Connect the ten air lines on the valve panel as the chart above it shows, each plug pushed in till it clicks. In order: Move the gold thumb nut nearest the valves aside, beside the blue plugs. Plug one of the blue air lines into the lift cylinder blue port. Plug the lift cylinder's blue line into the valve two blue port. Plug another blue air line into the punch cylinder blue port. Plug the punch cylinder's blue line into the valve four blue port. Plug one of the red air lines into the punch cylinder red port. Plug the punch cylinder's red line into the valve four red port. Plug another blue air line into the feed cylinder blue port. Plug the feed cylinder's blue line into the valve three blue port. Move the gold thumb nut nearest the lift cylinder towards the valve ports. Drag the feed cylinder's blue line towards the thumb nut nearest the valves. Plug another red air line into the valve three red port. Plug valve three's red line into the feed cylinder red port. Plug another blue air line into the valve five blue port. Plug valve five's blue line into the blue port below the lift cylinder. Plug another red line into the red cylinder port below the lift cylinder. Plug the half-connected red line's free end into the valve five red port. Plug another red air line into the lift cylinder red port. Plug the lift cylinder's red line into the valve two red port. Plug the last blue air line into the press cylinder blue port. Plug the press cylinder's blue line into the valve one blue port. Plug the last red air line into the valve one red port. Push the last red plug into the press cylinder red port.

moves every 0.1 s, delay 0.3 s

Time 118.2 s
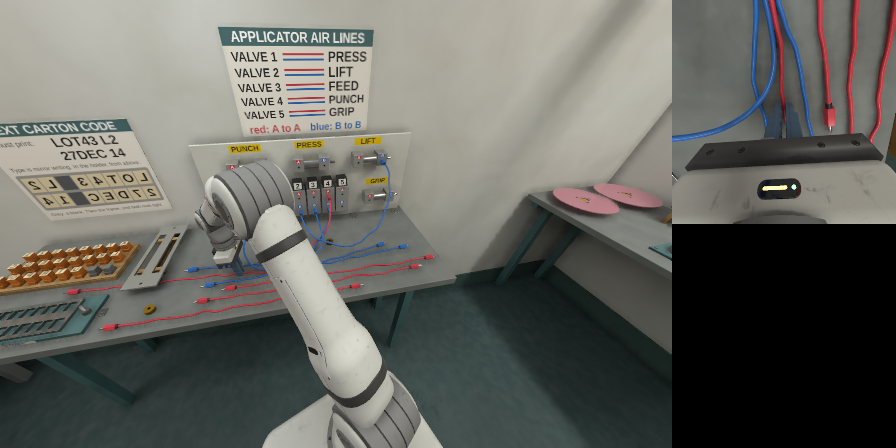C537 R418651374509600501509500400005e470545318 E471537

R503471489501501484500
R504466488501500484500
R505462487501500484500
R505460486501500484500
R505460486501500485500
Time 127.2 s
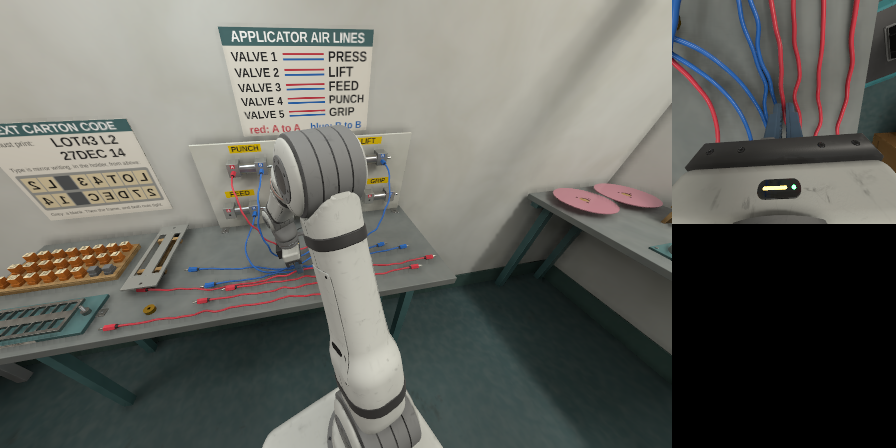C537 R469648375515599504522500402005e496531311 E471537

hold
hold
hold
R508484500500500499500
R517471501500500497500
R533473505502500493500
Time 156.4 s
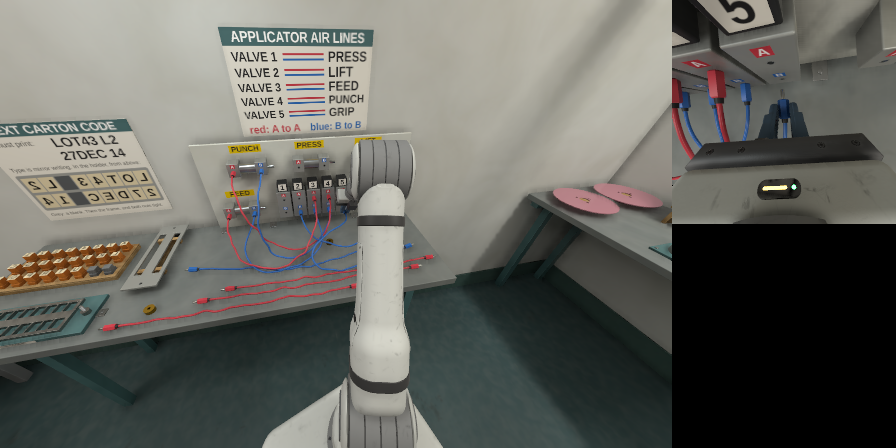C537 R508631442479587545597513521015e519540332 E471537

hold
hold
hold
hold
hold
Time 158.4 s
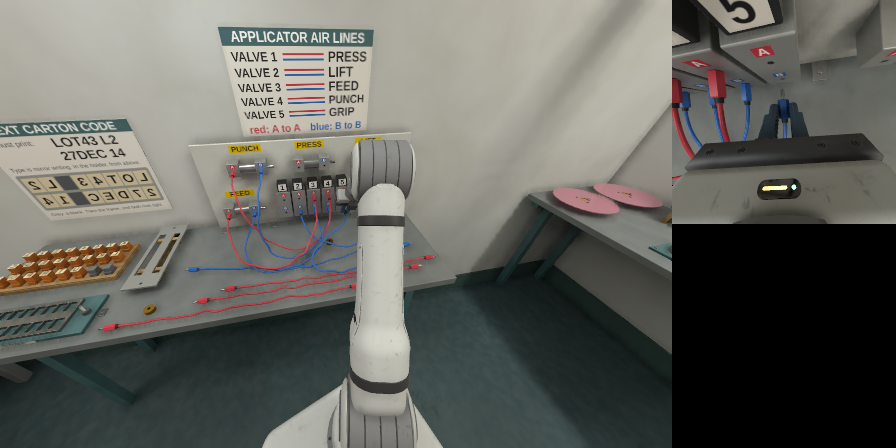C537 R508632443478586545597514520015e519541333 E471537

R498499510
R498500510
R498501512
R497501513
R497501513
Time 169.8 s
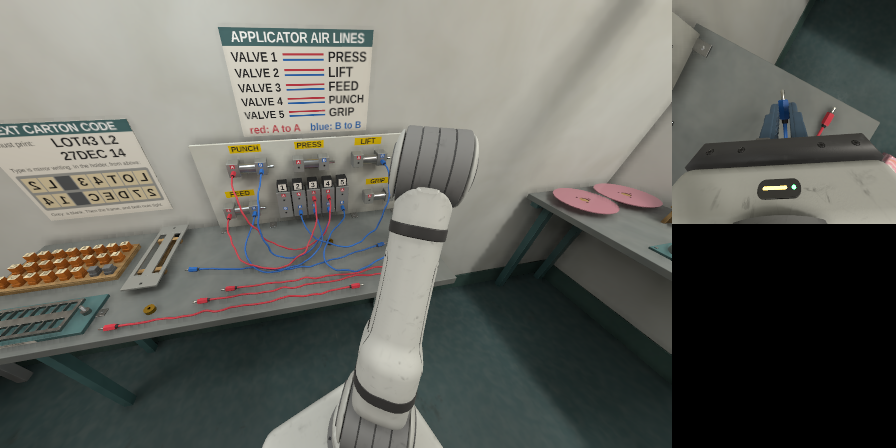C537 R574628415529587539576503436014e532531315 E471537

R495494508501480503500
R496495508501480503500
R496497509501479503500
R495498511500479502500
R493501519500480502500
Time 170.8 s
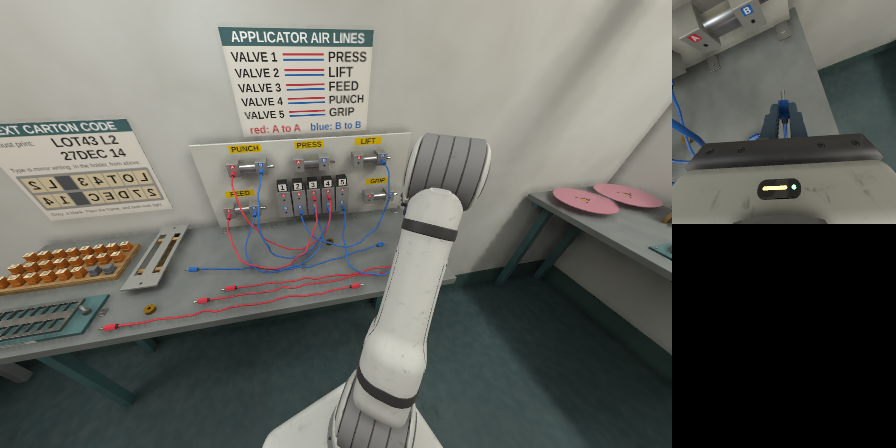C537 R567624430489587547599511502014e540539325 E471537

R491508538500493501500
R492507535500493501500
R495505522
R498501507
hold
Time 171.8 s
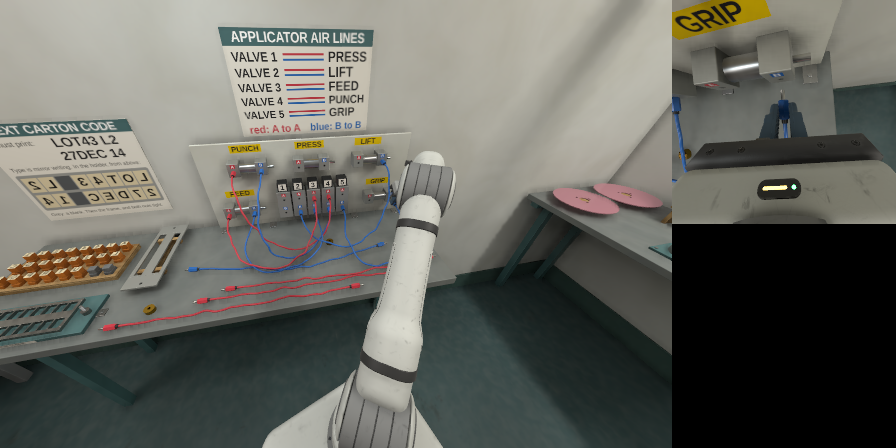C537 R562629454479587544597514520014e543555343 E471537

R498499508500499501500
R498499509
R498500510
R497500511
R497500511
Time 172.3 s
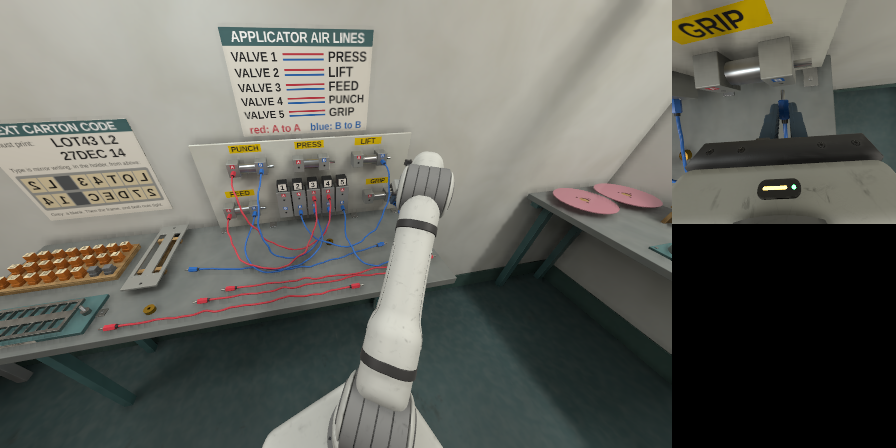C537 R561628456477587544597514521014e544557346 E471537

R498501512
R498501512
R498501513
R498501512
hold
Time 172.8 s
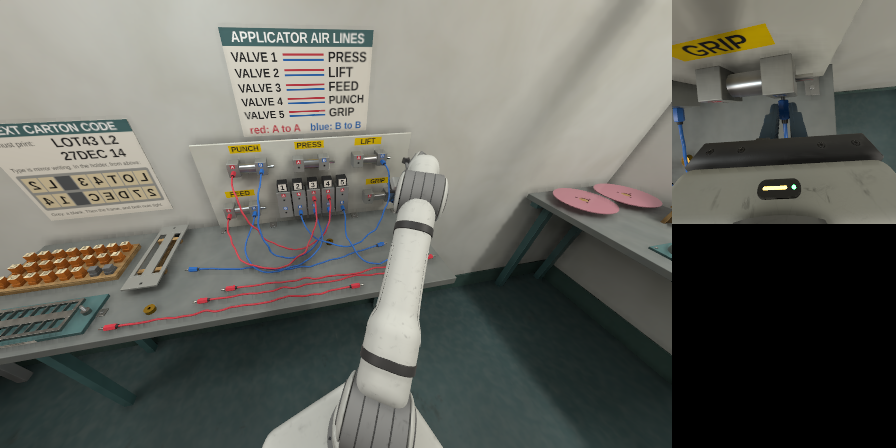C537 R560628461477587543596515522014e544562350 E471537

R499501507
R500501501
R501500498
hold
R501500498
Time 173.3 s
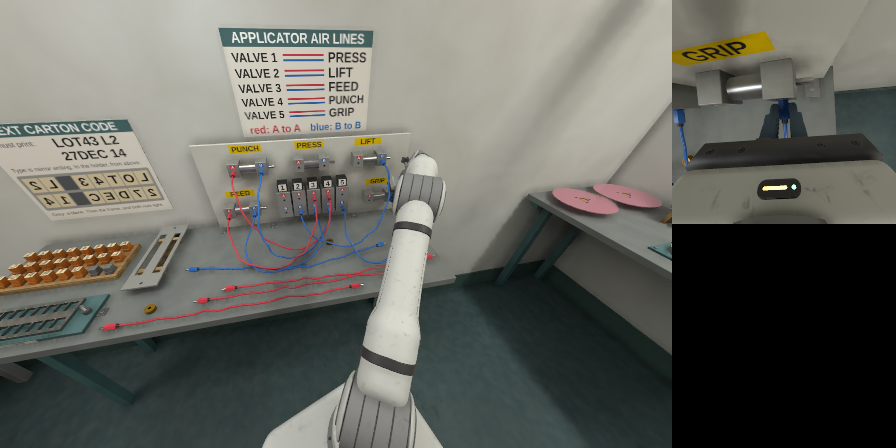C537 R560628462477587543596515522014e544562350 E471537

hold
hold
R501500498499500499512
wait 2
R501500498500500500500
hold
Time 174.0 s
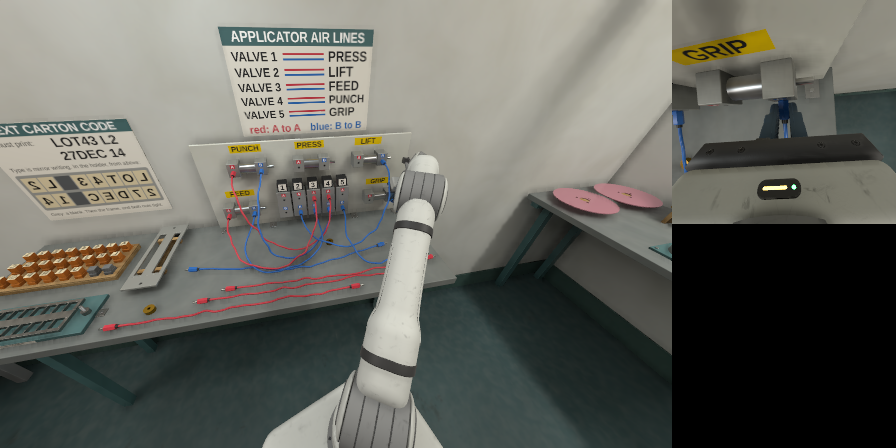C537 R560628461477587545597514521014e544561348 E471537

hold
R502491495500501500500
R506476485500502500500
R510465476500504500500
R512464471500507499500
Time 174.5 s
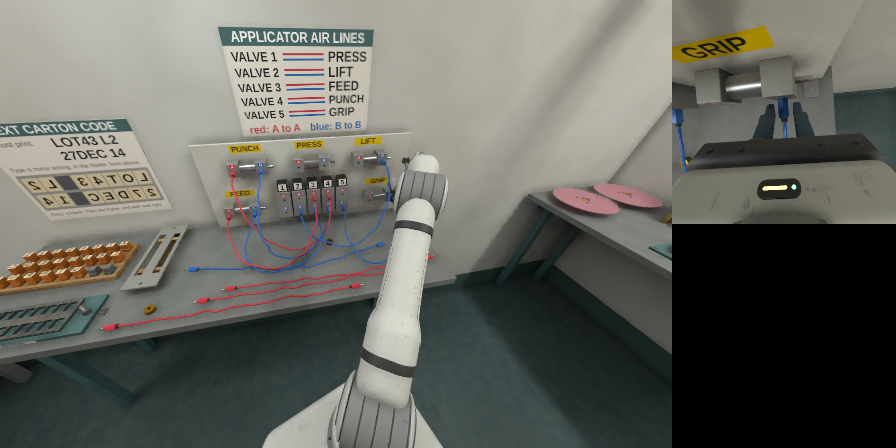C537 R560628460478587544597514521026e544560347 E471537

R512468470499512499500
R511471468499516498500
R511475467500519498500
R511480468500519498500
R511484470499519498500
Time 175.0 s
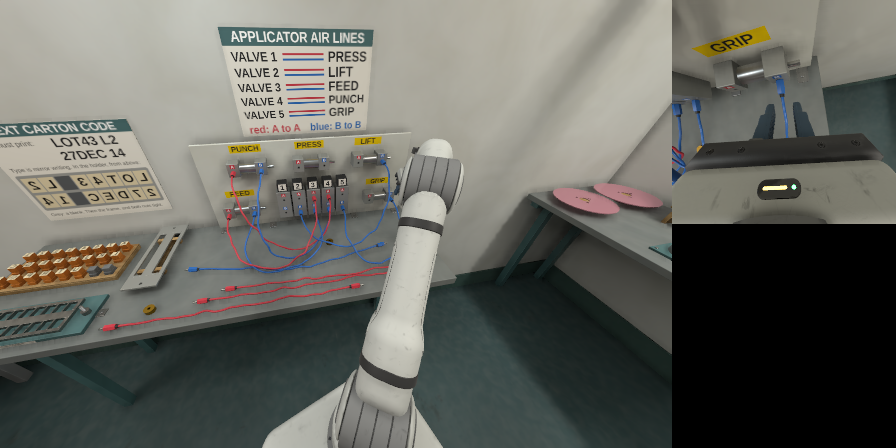C537 R566611447485587547599513507026e541544332 E471537

R511489471499520498500
R510493470499520498500
R510497469499520498500
R510502469499520498500
R510506468499520498500
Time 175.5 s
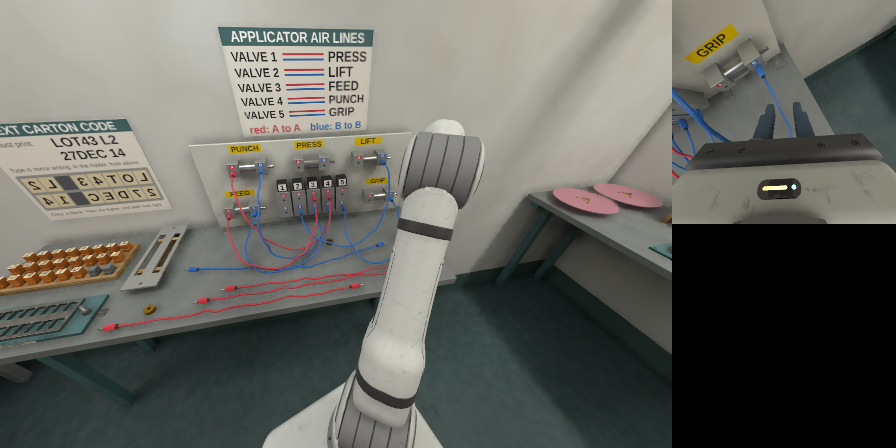C537 R572603431506587549595510471026e535532316 E471537

R511510468498519498500
R511514469498519498500
R511517470498520498500
R510518471499520498500
R510518473499520498500
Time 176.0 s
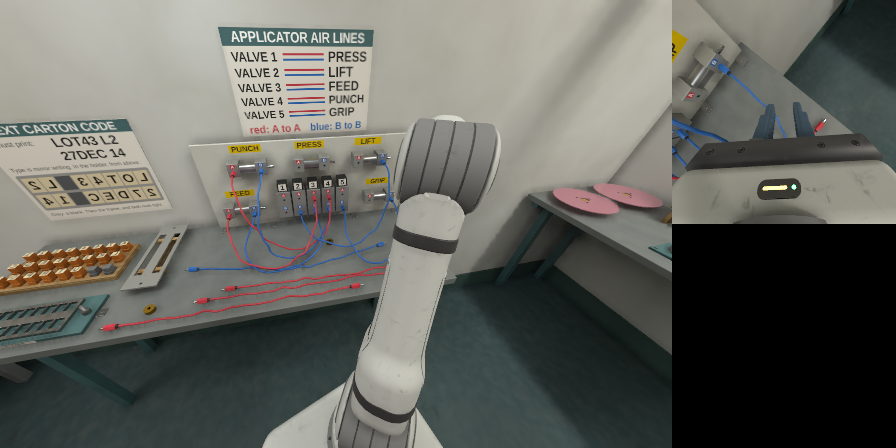C537 R577604416523587543581507442026e531528307 E471537

R509518476498520498500
R509521479498520499500
R509526482498520499500
R508530486498518499500
R504535490498514499500
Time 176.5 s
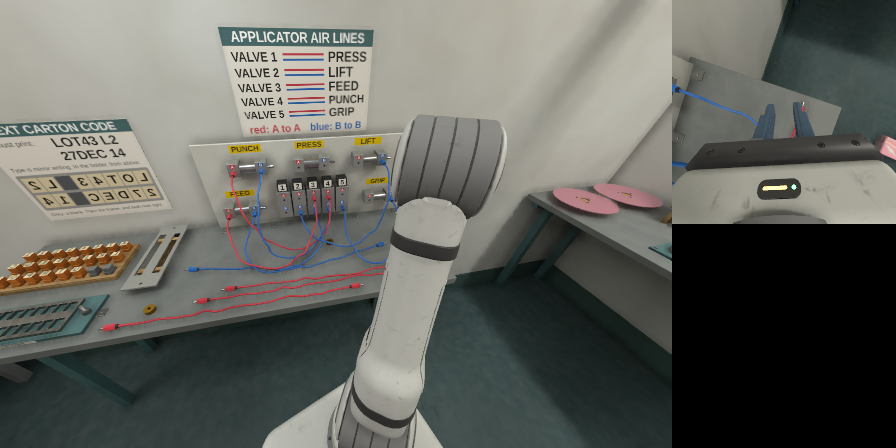C537 R583614401540587530556503417026e529526304 E471537

R502538494499509499500
R501539497500506499500
R500530499500504500500
R499515500
hold
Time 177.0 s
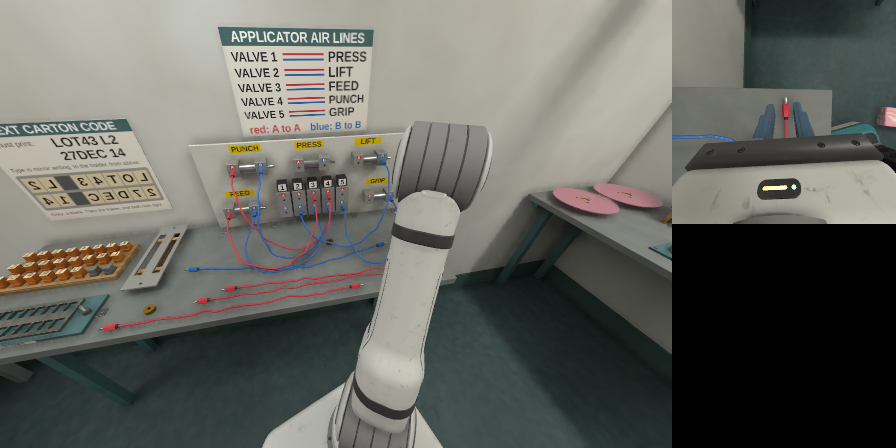C537 R586633394548587515529500404026e532531314 E471537

hold
hold
hold
hold
R501500501
hold
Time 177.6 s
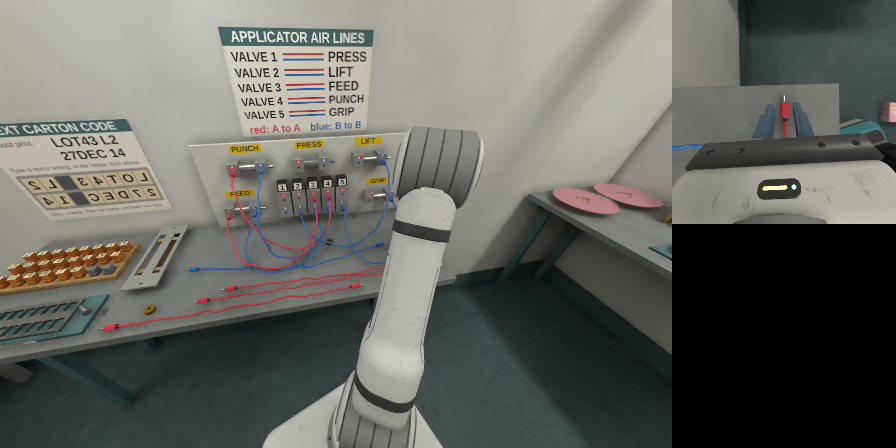C537 R586639394548587513527500404026e533532317 E471537

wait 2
R499511499500501500500
R499521499500503500500
R499522500
R499515500
R499511499
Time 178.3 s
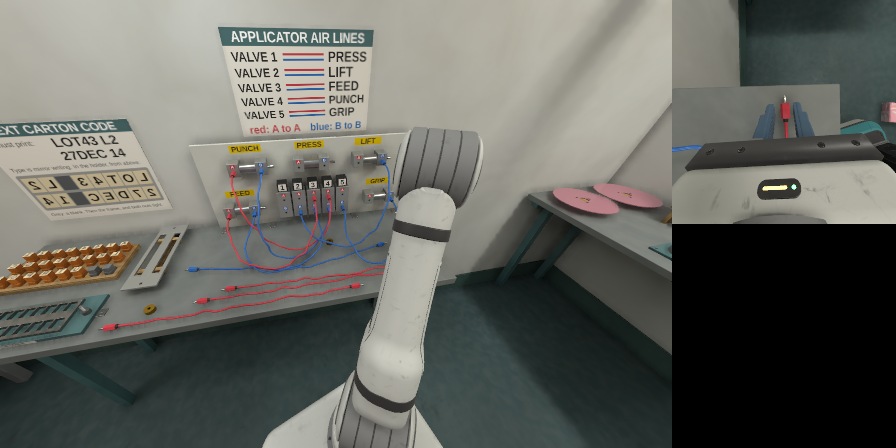C537 R586640394548587513526500404026e534533318 E471537

R500509500
R500506500
hold
hold
R500499500500500499474
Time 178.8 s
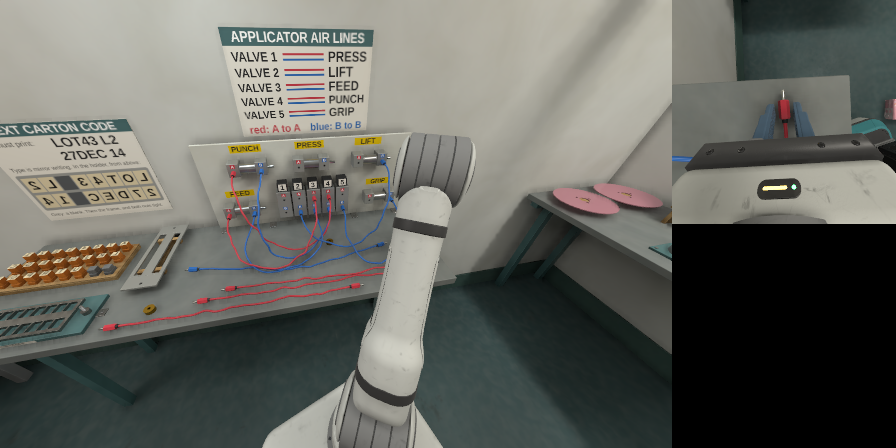C537 R586649394548587512524500403026e535536323 E471537

hold
hold
hold
hold
hold
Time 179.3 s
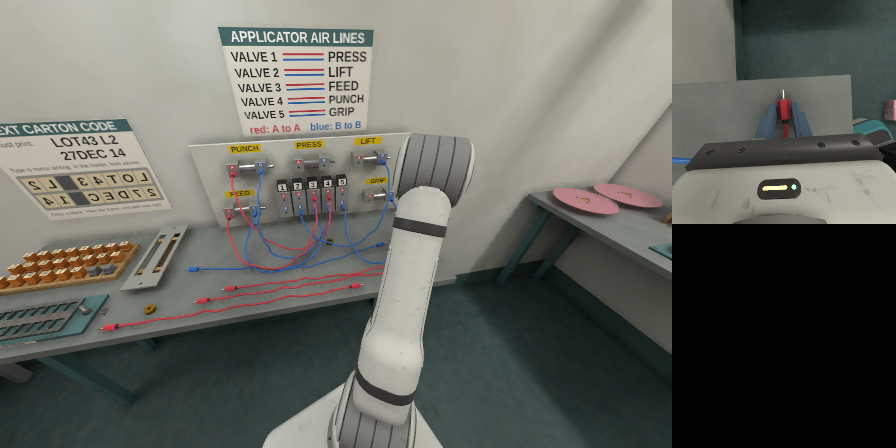C537 R586649394549586512524500403017e535536323 E471537

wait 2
R495481499499499500500
R489463498498498500500
R484455499497495500500
R482458502496491499500
R479460506494487498500
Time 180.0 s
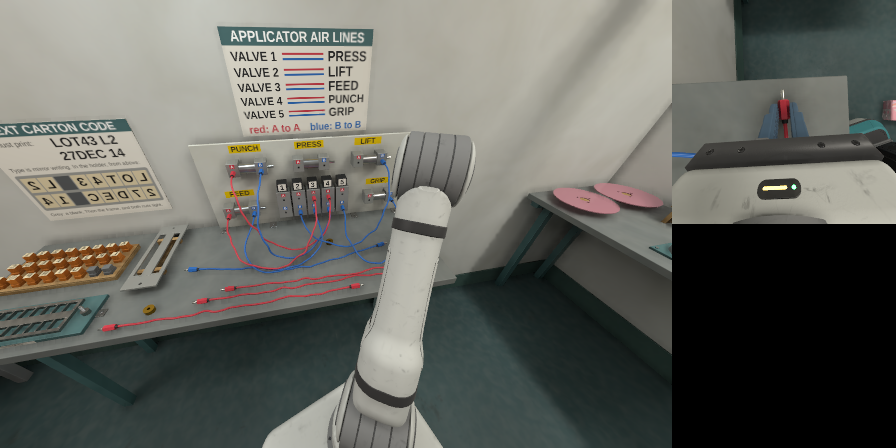C537 R583642394549586512526499403015e532533318 E471537

R475461507492485498500
R474466508491483498500
R474470509491482497500
R473473509492483496500
R470476509492483496500
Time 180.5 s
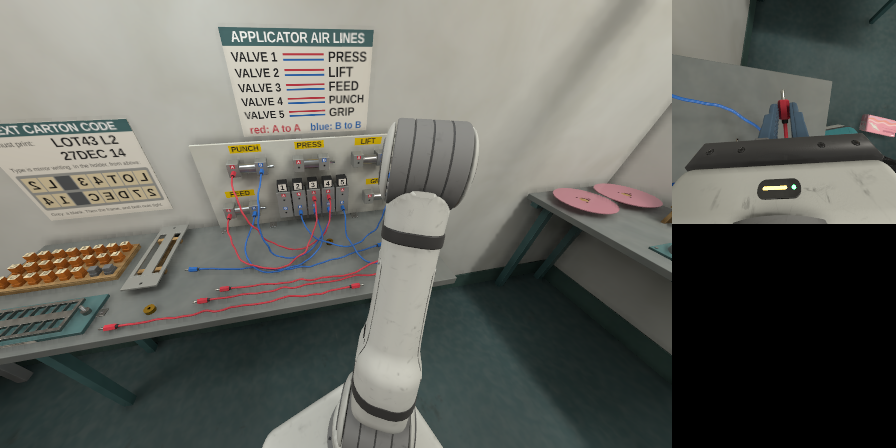C537 R571621396549586513548487413015e525528308 E471537

R468478509493482495500
R466479509493482494500
R465482509493483494500
R464485510494483494500
R466488512495483493500
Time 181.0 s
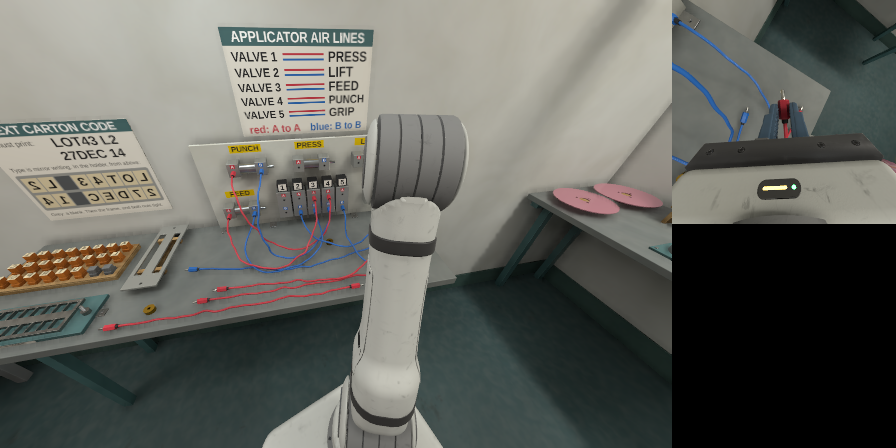C537 R555608401552584518570470436015e519526304 E471537

R470491513496483492500
R474497517496482492500
R478502519496482492500
R482507522497483492500
R486510525499483492500
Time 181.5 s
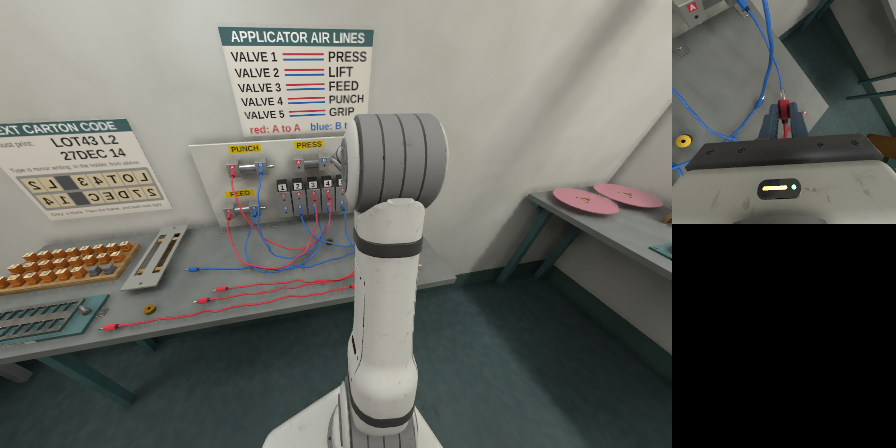C537 R538602407556578527581454464015e514526304 E471537

R490513527499482491500
R493517528499482491500
R495520531500482491500
R498522533500483492500
R502523533500485493500
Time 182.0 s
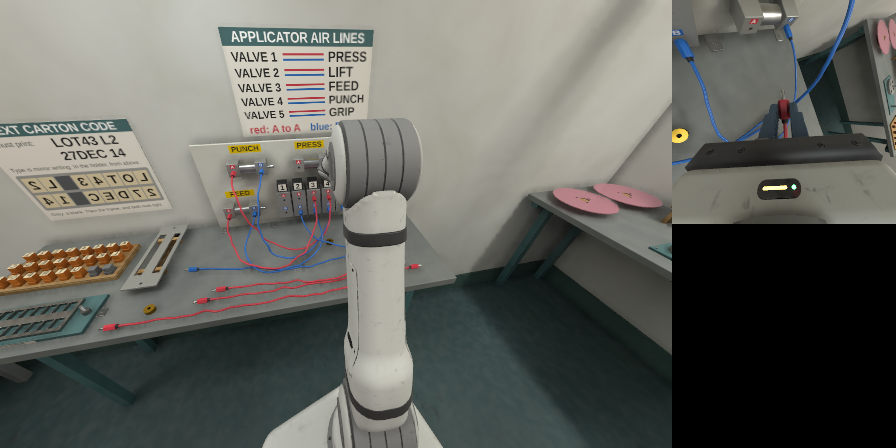C537 R531608421557570543579440492015e511529312 E471537

R506523533501487494500
R511523531501490495500
R515523529501493497500
R517522528501496498500
R517520525501497498500
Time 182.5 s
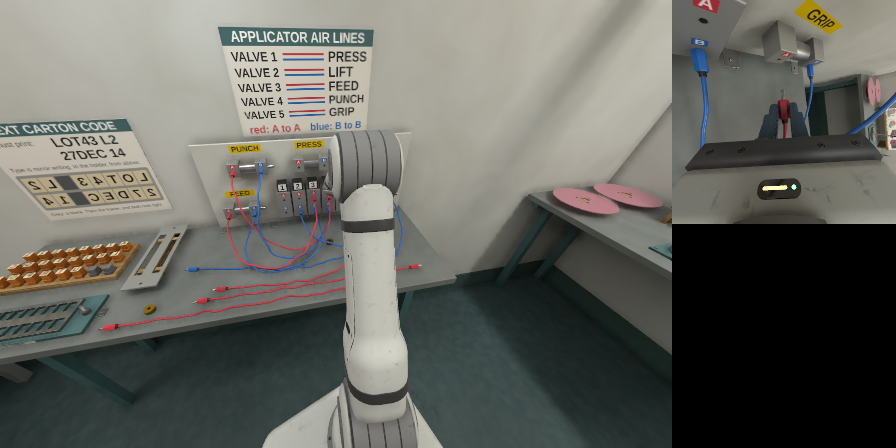C537 R532620438553563557570430512015e511536326 E471537

R511513516
hold
hold
hold
hold
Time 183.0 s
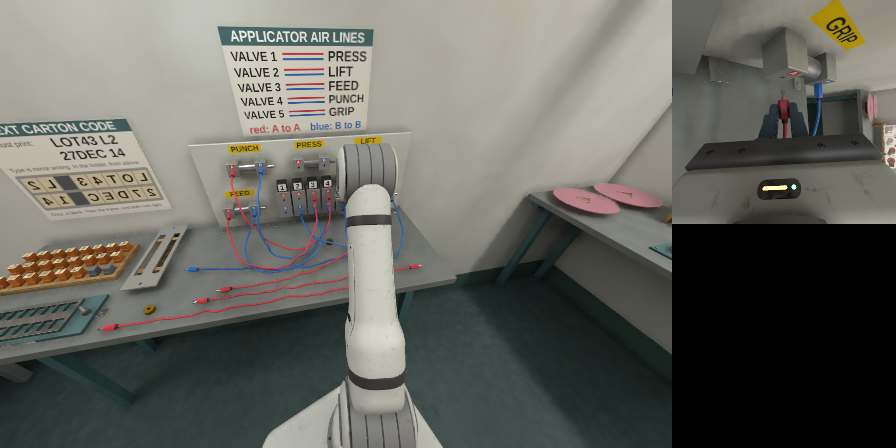C537 R538629449552561560568428514015e513543335 E471537

hold
hold
hold
hold
hold
hold
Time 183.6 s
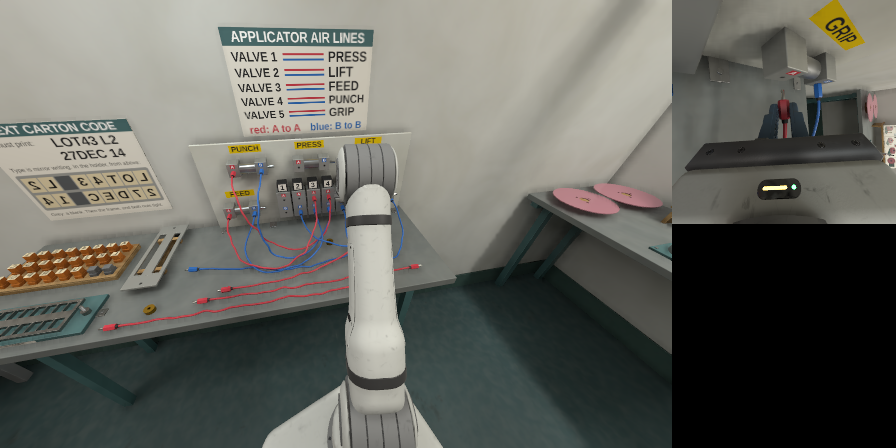C537 R538628448552561560568428514015e513543335 E471537

hold
R499499504500499500500
R498498509500498500500
R498499512
R498499511
R498499510
R497499511
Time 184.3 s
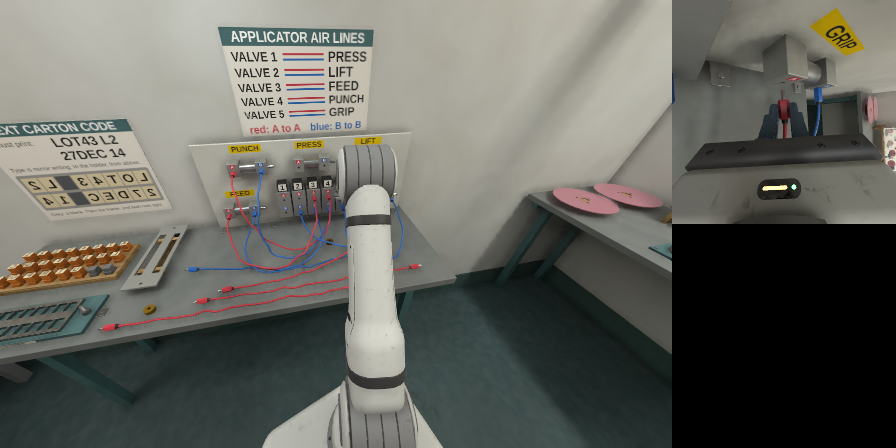C537 R537628451551561561568428515015e513544337 E471537

R497501512
R497501513
R497501512
R497501512
R498500510
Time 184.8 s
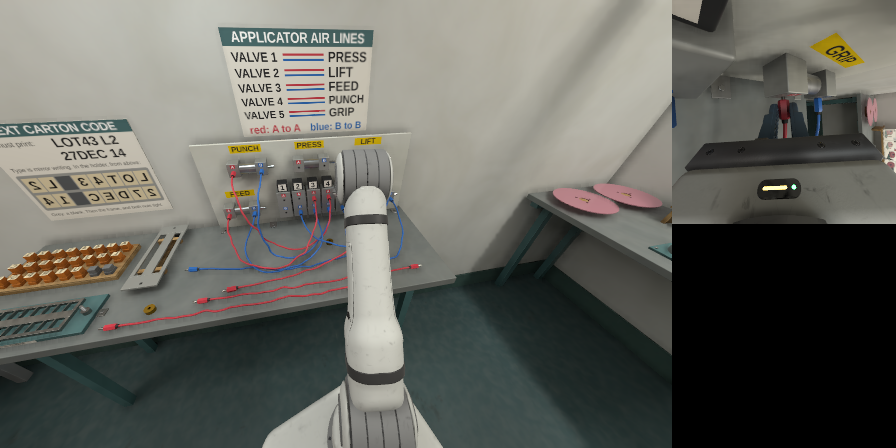C537 R536628456552561560568428515015e512547341 E471537

R498500509
R499500504
R500500499
R500500498
hold
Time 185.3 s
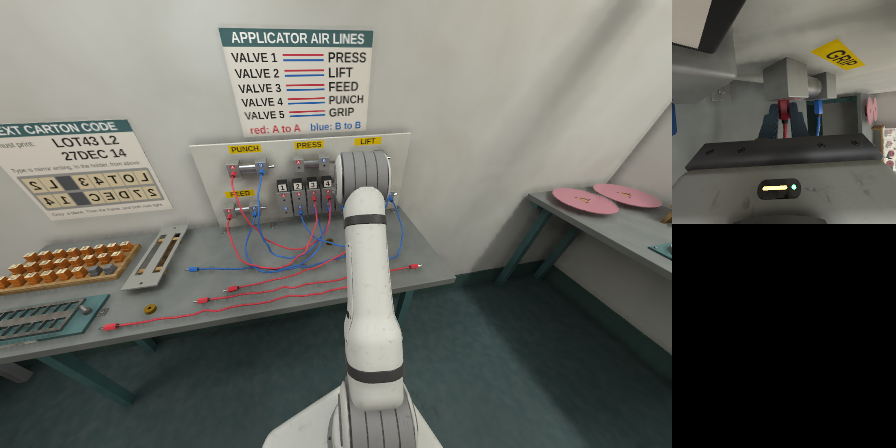C537 R536628457552561560568428515015e512548341 E471537

hold
R500500498499500501510
hold
R500500498500500500500
hold
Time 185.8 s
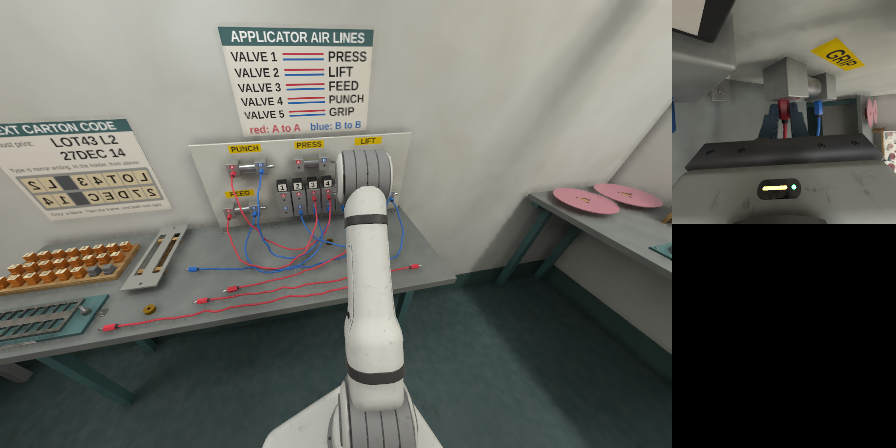C537 R536628456551561561568428515018e513547340 E471537

R495494493
R487483482500499500500
R480476472499497501500
R477477469499495502500
R473482468498493504500
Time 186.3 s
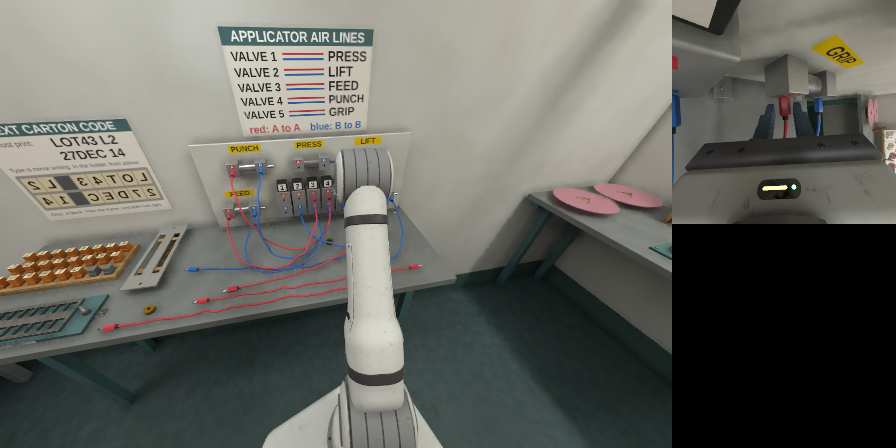C537 R534625452550561561568428516025e512544336 E471537

R468485466497490505500
R464487464496487506500
R461490462495485507500
R460492462495484507500
R460493463494483507500
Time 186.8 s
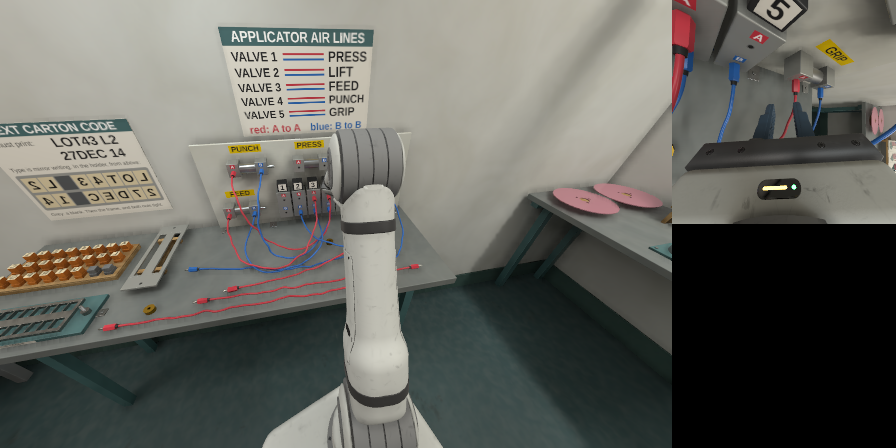C537 R521616437539566565569433527025e510533321 E471537

R460494463494482507500
R459495463494482507500
R458495463494483507500
R458496463493483507500
R457497462493483507500
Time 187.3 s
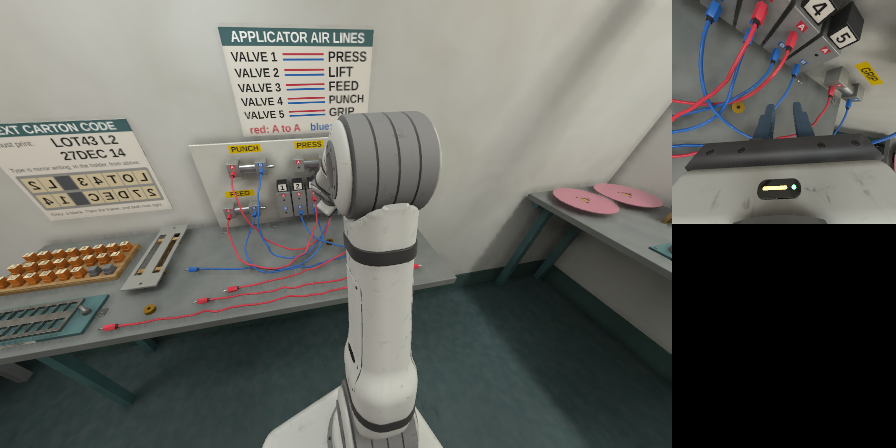C537 R498612414507576565563446556025e512524297 E471537

R457498462493482506500
R457500462492482506500
R456500462492482506500
R456501463492482505500
R456502465492482505500
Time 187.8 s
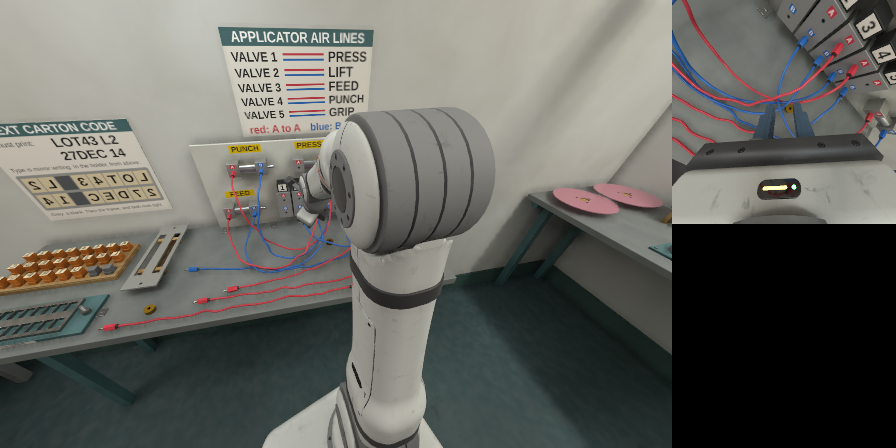C537 R478611396483582555549458577025e513522286 E471537

R455504468491483504500
R455506469491483504500
R455507471491482504500
R455508473491482503500
R454510475491482503500
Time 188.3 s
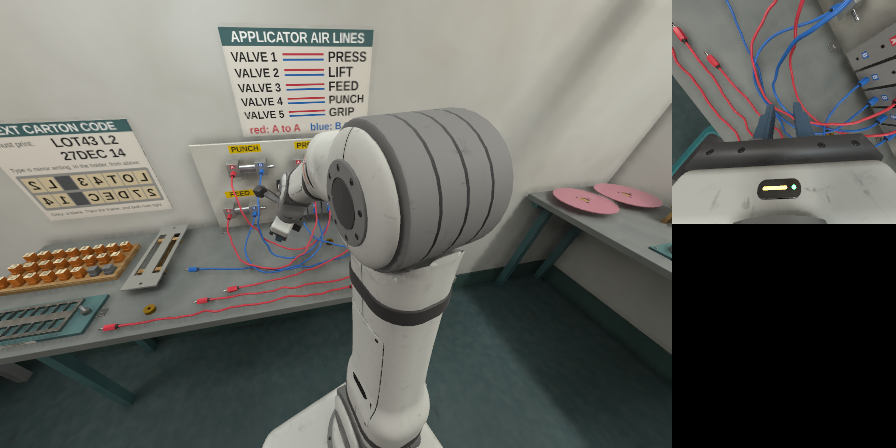C537 R453613375461587532522475594025e513521282 E471537

R454513477491483503500
R457516478491483502500
R459519480492483502500
R466524483493486502500
R476529488494489502500
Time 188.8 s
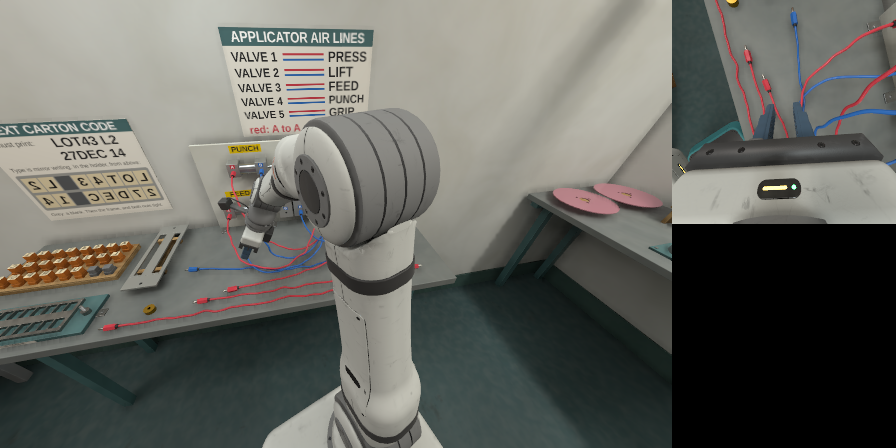C537 R430619362452588504492491599025e504524292 E471537

R486533493496493501500
R495536497498496501500
R499529499499498500500
R501514500499499500500
R500503500
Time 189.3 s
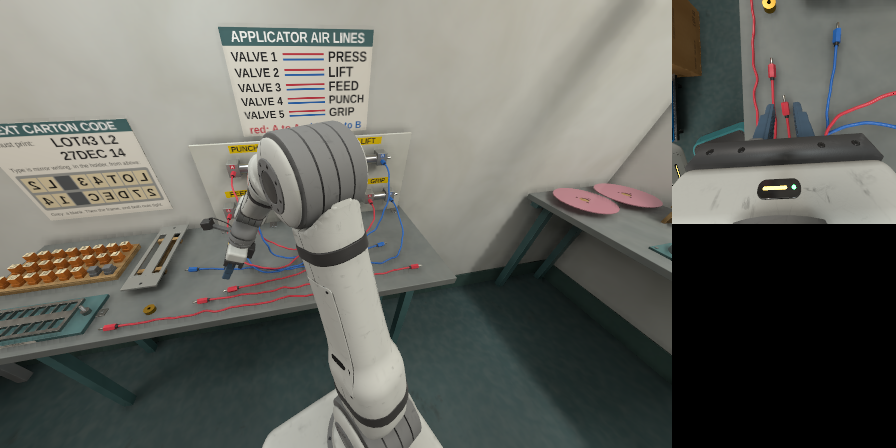C537 R418633356452587488475499597025e494528302 E471537

hold
hold
R499512501501497500497
R498523501501495500500
R498523501500496500500
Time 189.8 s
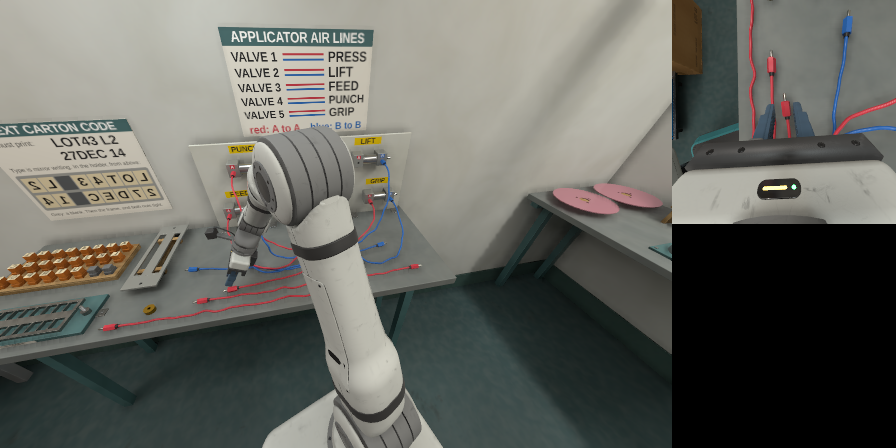C537 R418638356452586486473500596025e491530307 E471537

R499515501500498500500
R500511500
R500510500
R500507500
hold
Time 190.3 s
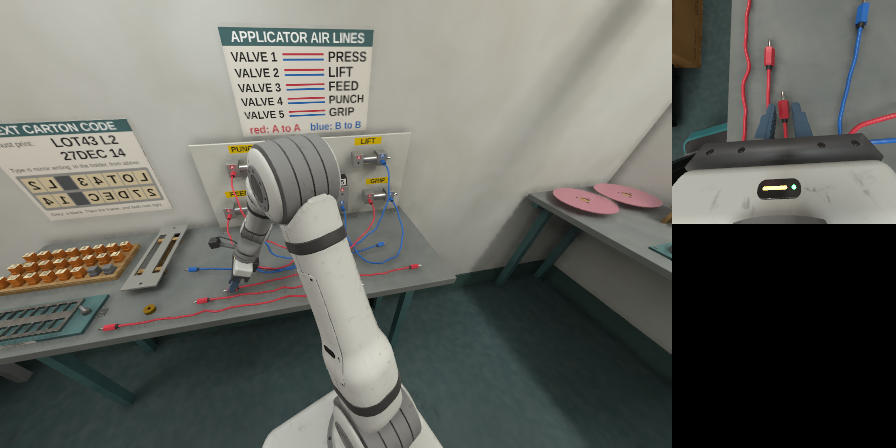C537 R418648357453587484468500595022e487534312 E471537

hold
R500499500500500500478
hold
hold
hold
hold
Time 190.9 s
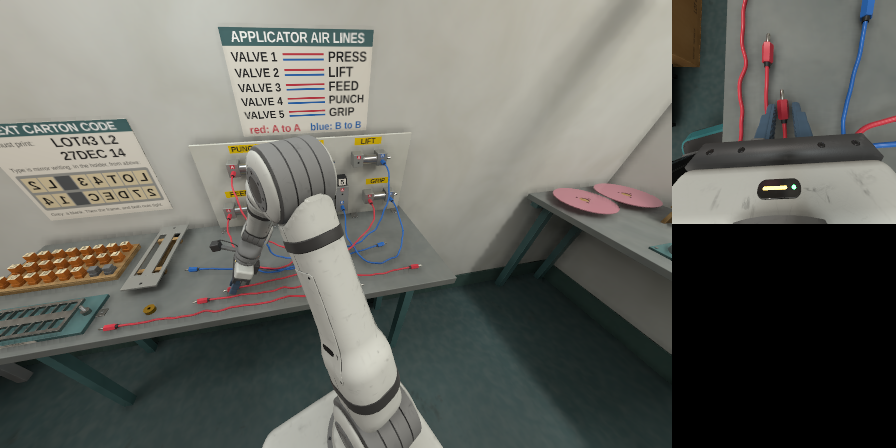C537 R418650357453587484468500595022e486535313 E471537

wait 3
R500481500500501500500
R502462500500503500500
R508455504500507500500
R515459509500511500500
R522464514500515500500
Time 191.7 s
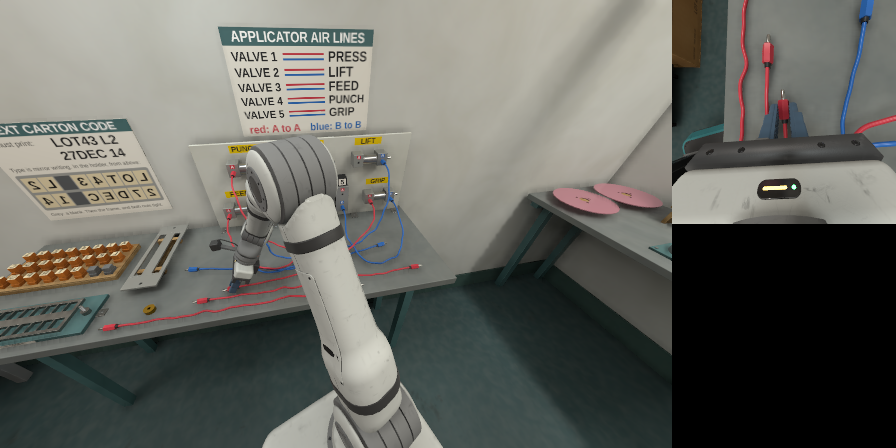C537 R418644356452587485469500595015e490532309 E471537

R528467516500517500500
R531471519500519499500
R532475520500520499500
R533477519500519499500
R533479519500519500500
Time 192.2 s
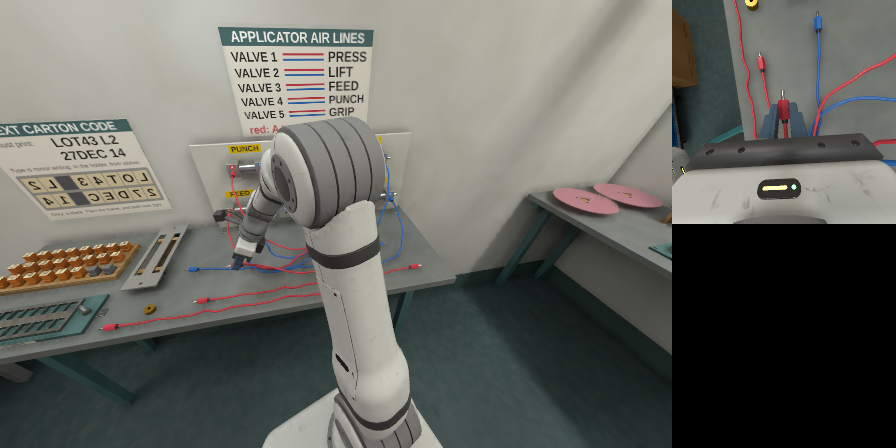C537 R428624363450586497493500600015e502525297 E471537

R534480520500519500500
R535481520500519499500
R536483520500520499500
R536484521500520499500
R537485521500519499500
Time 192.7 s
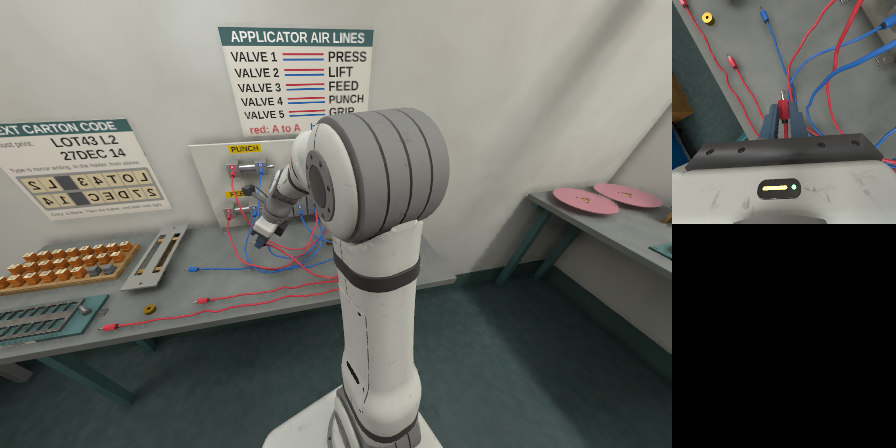C537 R446613374452587515529500596015e510522288 E471537

R539486522500519499500
R540487522500520500500
R540488523500520500500
R540489526500519499500
R541490530500519499500
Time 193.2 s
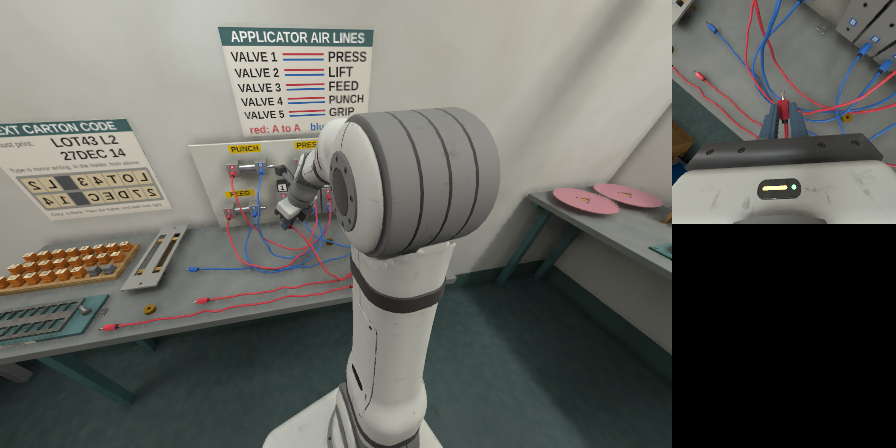C537 R464605384460587529558500581015e514521284 E471537

R542492535500519499500
R542494538500519499500
R540497542500518499500
R538499544501516499500
R535503546501515500500
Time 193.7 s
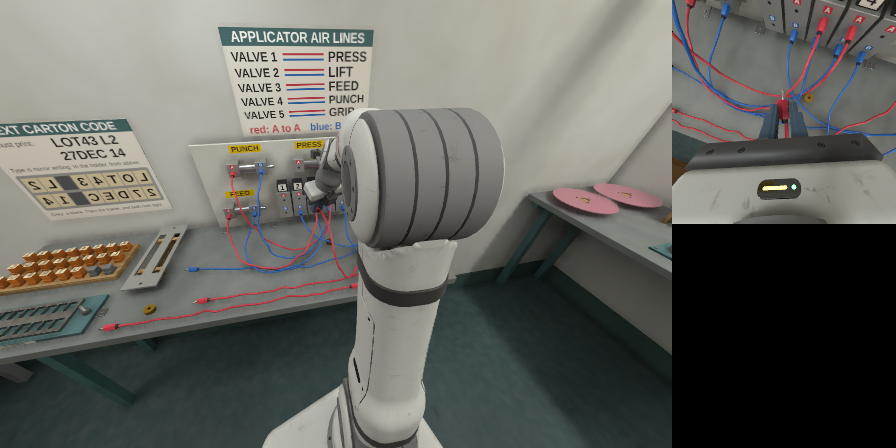C537 R488599401474587541585500553015e515522290 E471537

R531508546500513500500
R523513543500510499500
R516518537501508499500
R507523531501505500500
R501527527
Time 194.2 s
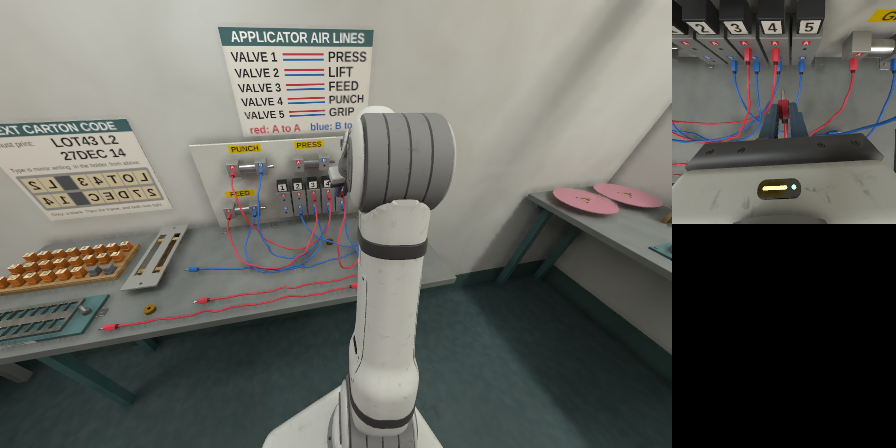C537 R505600422485587547596501530015e516526305 E471537

R496530524
R495529521
R497518513
R499507504
hold
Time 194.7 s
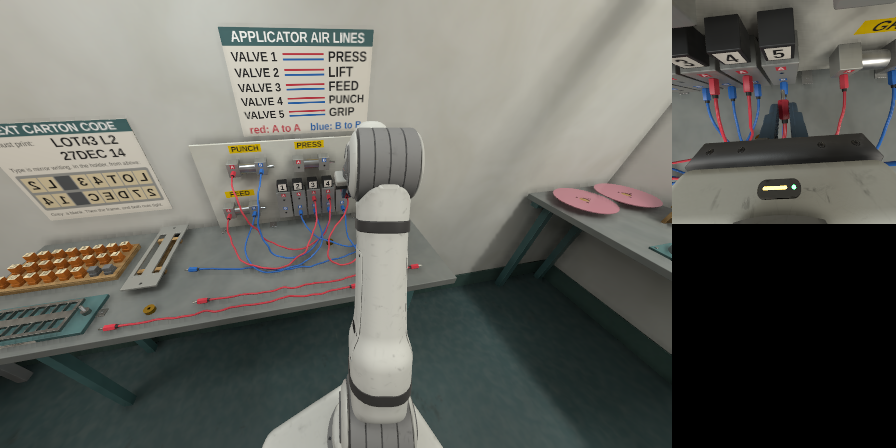C537 R508614440489587548598500522015e516535325 E471537

hold
hold
hold
hold
hold
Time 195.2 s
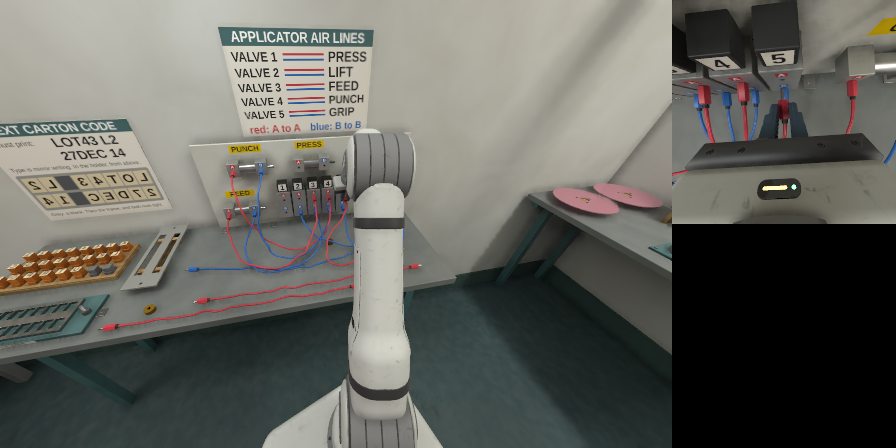C537 R508617442489587548598500522015e516536326 E471537

R500500503
R500501507499501499500
R499501509
R497501510
R498499510
R498500510
R498500511
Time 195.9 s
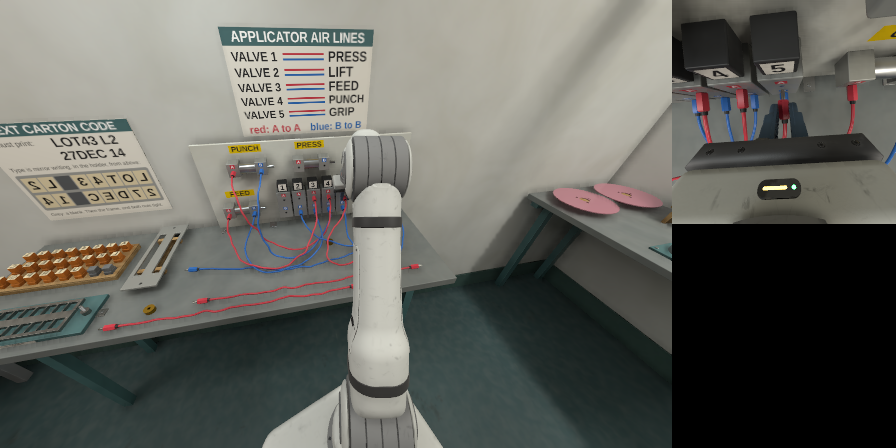C537 R508617445490588547598499521015e516538329 E471537

R498500513
R498500512
R498500512
hold
hold
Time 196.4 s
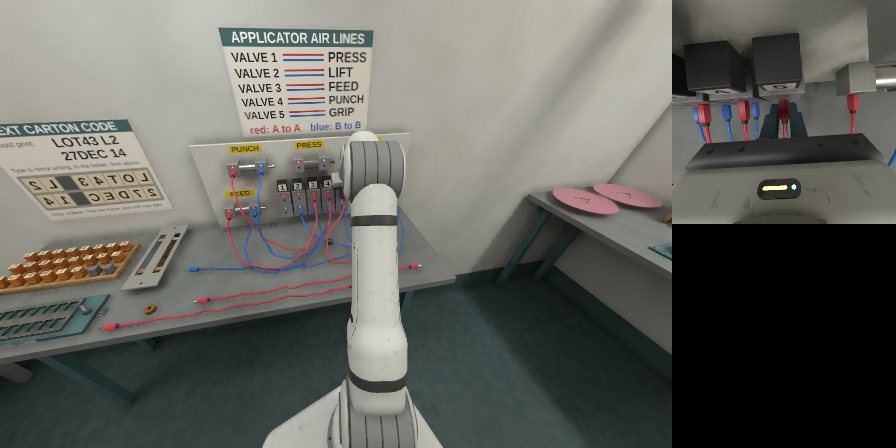C537 R506617450490588546598500521014e515542334 E471537

R500500503
R501500498503500501500
R501500497
hold
hold
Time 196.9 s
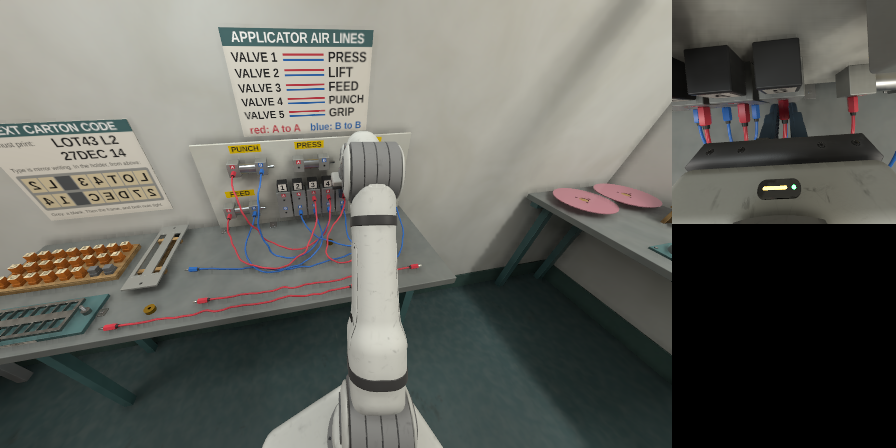C537 R506617450490588546598500521014e515541334 E471537

R501500497499500500512
hold
hold
R500499499
hold
hold
